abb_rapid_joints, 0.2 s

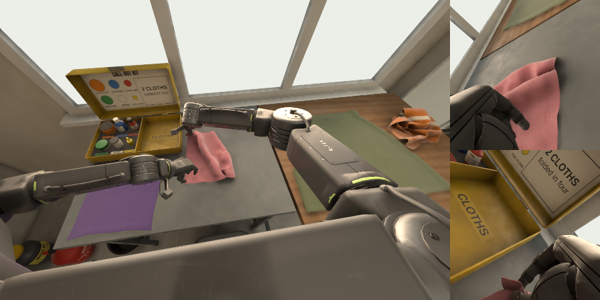R joints 71 7 -89 73 41 -60 58, 586 82 74, 0 0 -100, 94 34 0, 0, tips 13 32 103, 14 46 104, 5 38 54, -9 35 49, -18 34 44. L joints 66 55 -99 130 40 -44 34, 375 90 59, 0 0 -100, -57 82 0, 21, tips 13 -16 104, 13 -63 105, 5 -36 63, -8 -34 56, -18 -33 50. Torso joints 738. Base. Head -9 56. Camera 124 -9 596, 55 -8 -83, -15 -99 0
T_ROB_R: MoveAbsJ [70.6,6.9,-89.4,73.5,40.9,-60.0,57.7], vmax, fine, tool0;
T_ROB_R: g_MoveTo 0.0;
T_ROB_R: Set_thumb [13.2,32.4,102.7];
T_ROB_R: Set_index [14.4,46.2,103.6];
T_ROB_R: Set_middle [5.5,37.7,54.3];
T_ROB_R: Set_ring [-8.6,35.2,48.6];
T_ROB_R: Set_little [-18.3,34.3,44.1];
T_ROB_L: MoveAbsJ [66.2,55.5,-99.5,130.0,39.7,-44.5,34.5], vmax, fine, tool0;
T_ROB_L: g_MoveTo 20.7;
T_ROB_L: Set_thumb [13.1,-16.2,104.3];
T_ROB_L: Set_index [13.0,-62.7,105.3];
T_ROB_L: Set_middle [5.3,-36.4,62.6];
T_ROB_L: Set_ring [-8.2,-33.7,55.6];
T_ROB_L: Set_little [-18.0,-32.8,50.2];
Set_torso [738.2];
Set_base [0.0,0.0,0.0];
Set_head [-8.5,56.2];

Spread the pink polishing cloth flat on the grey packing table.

T_ROB_R: MoveAbsJ [70.6,7.0,-89.4,73.6,40.8,-60.1,57.7], vmax, fine, tool0;
T_ROB_R: Set_thumb [13.6,34.9,101.9];
T_ROB_R: Set_index [14.7,43.9,102.8];
T_ROB_R: Set_middle [5.5,37.8,54.4];
T_ROB_R: Set_ring [-9.0,35.4,49.0];
T_ROB_R: Set_little [-17.7,33.9,44.1];
T_ROB_L: MoveAbsJ [64.1,52.5,-100.2,122.5,39.3,-40.5,32.0], vmax, fine, tool0;
T_ROB_L: g_MoveTo 21.0;
T_ROB_L: Set_thumb [13.0,-16.1,104.3];
T_ROB_L: Set_index [12.9,-62.8,105.3];
T_ROB_L: Set_middle [5.0,-36.4,62.7];
T_ROB_L: Set_ring [-8.2,-33.7,55.8];
T_ROB_L: Set_little [-17.0,-32.8,50.3];
Set_base [0.0,0.3,0.0];
